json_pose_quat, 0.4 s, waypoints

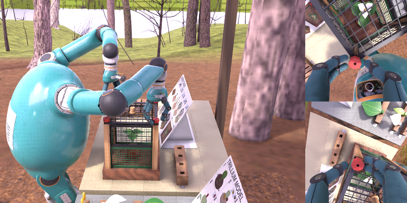R 334 -391 299, 0 -1 -100, -100 5 0, 38, tips 0 -28 145, 12 27 147, -12 27 146. L 239 -109 300, -1 0 -100, -89 -46 1, 38, tips 0 28 146, 12 -27 147, -12 -27 147. Base. Camera -314 -1575 974, 43 81 -40, 89 -46 2
{"right": {"position": [0.334, -0.391, 0.299], "rotation": [0.002, 0.689, -0.725, 0.001], "gripper": 0.038, "thumb": [0.000, -0.028, 0.145], "index": [0.012, 0.027, 0.147], "middle": [-0.012, 0.027, 0.146]}, "left": {"position": [0.239, -0.109, 0.300], "rotation": [0.004, 0.854, -0.521, -0.004], "gripper": 0.038, "thumb": [0.000, 0.028, 0.146], "index": [0.012, -0.027, 0.147], "middle": [-0.012, -0.027, 0.147]}, "base": [0.000, 0.000, 0.000]}

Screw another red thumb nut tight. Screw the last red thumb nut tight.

{"right": {"position": [0.332, -0.389, 0.299], "rotation": [0.001, 0.940, -0.341, -0.002], "thumb": [0.000, -0.027, 0.145], "index": [0.012, 0.028, 0.146]}, "left": {"position": [0.241, -0.110, 0.300], "rotation": [0.002, 0.997, -0.076, -0.007], "middle": [-0.012, -0.026, 0.147]}}
